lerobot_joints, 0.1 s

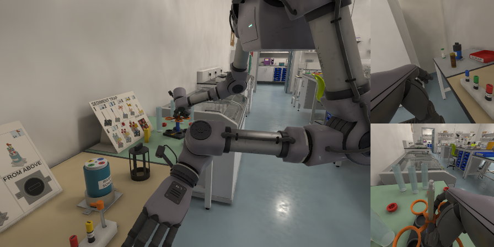R joints -8 35 76 -9 -73 151, 340 -671 918, 44 -30 -85, -67 -74 -8, 9, tips 15 28 108, 22 60 110, 5 45 63, -12 43 56, -28 40 51. L joints -29 4 122 134 67 -82, 325 315 931, 44 12 -89, -16 -96 -21, 96, tips 15 12 123, 26 -105 124, 5 -106 125, -16 -106 122, -40 -102 103. Torso joints 629. Base. Camera 213 667 1284, 6 -96 -29, -100 -6 0
{"right_j1.pos": -8.1, "right_j2.pos": 35.0, "right_j3.pos": 75.8, "right_j4.pos": -8.7, "right_j5.pos": -73.1, "right_j6.pos": 150.7, "right_grip.pos": 9, "right_thumb_x.pos": 15.1, "right_thumb_y.pos": 28.4, "right_thumb_z.pos": 108.3, "right_index_x.pos": 22.0, "right_index_y.pos": 59.5, "right_index_z.pos": 110.3, "right_middle_x.pos": 5.0, "right_middle_y.pos": 44.8, "right_middle_z.pos": 62.9, "right_ring_x.pos": -11.8, "right_ring_y.pos": 43.1, "right_ring_z.pos": 56.0, "right_little_x.pos": -27.7, "right_little_y.pos": 39.8, "right_little_z.pos": 50.5, "left_j1.pos": -29.3, "left_j2.pos": 3.6, "left_j3.pos": 122.4, "left_j4.pos": 134.2, "left_j5.pos": 66.7, "left_j6.pos": -82.4, "left_grip.pos": 100, "left_thumb_x.pos": 15.0, "left_thumb_y.pos": 12.0, "left_thumb_z.pos": 123.1, "left_index_x.pos": 25.9, "left_index_y.pos": -105.4, "left_index_z.pos": 124.4, "left_middle_x.pos": 5.0, "left_middle_y.pos": -106.2, "left_middle_z.pos": 125.3, "left_ring_x.pos": -16.1, "left_ring_y.pos": -106.4, "left_ring_z.pos": 121.7, "left_little_x.pos": -39.7, "left_little_y.pos": -102.0, "left_little_z.pos": 103.2, "t1.pos": 628.9, "forward.pos": 0.0, "left.pos": 0.0, "turn_left.pos": 0.0}

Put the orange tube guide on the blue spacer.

{"right_j1.pos": -8.0, "right_j2.pos": 34.9, "right_j3.pos": 75.5, "right_j4.pos": -8.8, "right_j5.pos": -72.8, "right_j6.pos": 150.7, "right_grip.pos": 0, "right_thumb_x.pos": 15.6, "right_thumb_y.pos": 28.9, "right_thumb_z.pos": 108.3, "right_index_x.pos": 22.0, "right_index_y.pos": 58.5, "right_index_z.pos": 109.8, "right_middle_x.pos": 5.0, "right_middle_y.pos": 44.9, "right_middle_z.pos": 62.8, "right_ring_x.pos": -11.7, "right_ring_y.pos": 43.2, "right_ring_z.pos": 56.0, "right_little_x.pos": -27.7, "right_little_y.pos": 39.9, "right_little_z.pos": 50.5, "left_j1.pos": -29.3, "left_j2.pos": 3.6, "left_j3.pos": 122.4, "left_j4.pos": 134.2, "left_j5.pos": 66.7, "left_j6.pos": -82.4, "left_grip.pos": 100, "left_thumb_x.pos": 15.0, "left_thumb_y.pos": 11.9, "left_thumb_z.pos": 123.1, "left_index_x.pos": 25.9, "left_index_y.pos": -105.4, "left_index_z.pos": 124.4, "left_middle_x.pos": 5.0, "left_middle_y.pos": -106.2, "left_middle_z.pos": 125.3, "left_ring_x.pos": -16.1, "left_ring_y.pos": -106.4, "left_ring_z.pos": 121.6, "left_little_x.pos": -39.7, "left_little_y.pos": -102.0, "left_little_z.pos": 103.2, "t1.pos": 628.9, "forward.pos": -0.1, "left.pos": 0.0, "turn_left.pos": 0.0}
